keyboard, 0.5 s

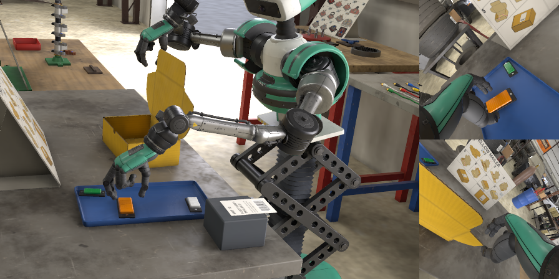R -150 440 1926, -5 99 13, -90 1 -43, 28, tips 15 26 124, 23 68 125, 6 69 125, -10 40 66, -21 40 59. L -143 638 1345, 1 100 1, 98 -1 21, 51, tips 15 -14 124, 23 -80 126, 6 -80 126, -10 -41 65, -22 -40 59. Base. Camera 688, 3 34 94, 100 -9 0

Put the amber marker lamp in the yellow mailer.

R> x1 L> f31 w1
